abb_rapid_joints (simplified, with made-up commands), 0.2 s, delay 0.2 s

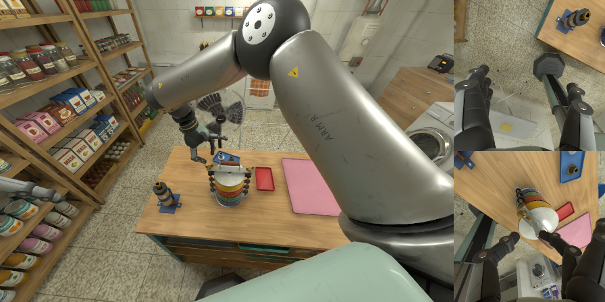R joints 124 -10 -138 77 -67 47 -143, 555 -62 307, -11 -29 -95, 61 -77 17, 32, tips 0 -26 145, 23 103 129, 0 24 147, -23 102 129. L joints -3 134 17 124 -71 42 -131, 392 372 446, 0 0 -100, 0 -100 0, 126, tips 0 76 145, 23 -74 147, 0 -74 147, -23 -74 147. Torso joints 886. Base. Head -16 45. Camera 133 -20 755, 68 -20 -71, -28 -96 0
T_ROB_R: MoveAbsJ [124.1,-9.7,-138.0,77.2,-66.8,47.4,-143.3], v10, fine, tool0;
T_ROB_R: g_MoveTo 32.4;
T_ROB_R: Set_thumb [0.0,-26.0,145.0];
T_ROB_R: Set_index [23.0,102.6,129.0];
T_ROB_R: Set_middle [0.0,24.0,146.9];
T_ROB_R: Set_ring [-23.0,102.4,129.0];
T_ROB_L: MoveAbsJ [-2.6,133.6,17.3,123.9,-71.0,41.8,-130.8], v10, fine, tool0;
T_ROB_L: g_MoveTo 126.1;
T_ROB_L: Set_thumb [0.0,75.7,144.9];
T_ROB_L: Set_index [23.0,-74.1,146.5];
T_ROB_L: Set_middle [0.0,-74.1,146.5];
T_ROB_L: Set_ring [-23.0,-74.1,146.5];
Set_torso [886.1];
Set_base [0.0,0.0,0.0];
Set_head [-16.1,45.0];

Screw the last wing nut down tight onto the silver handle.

T_ROB_R: MoveAbsJ [122.6,-13.9,-143.2,75.6,-62.3,49.4,-157.4], v150, fine, tool0;
T_ROB_R: g_MoveTo 32.6;
T_ROB_R: Set_thumb [0.0,-26.5,145.3];
T_ROB_R: Set_index [23.0,103.0,129.5];
T_ROB_R: Set_middle [0.0,24.2,146.9];
T_ROB_R: Set_ring [-23.0,102.4,128.9];
T_ROB_L: MoveAbsJ [-2.7,133.7,17.4,123.9,-71.0,41.9,-130.7], v10, fine, tool0;
Set_base [0.1,0.1,0.0];
Set_head [-16.0,45.0];
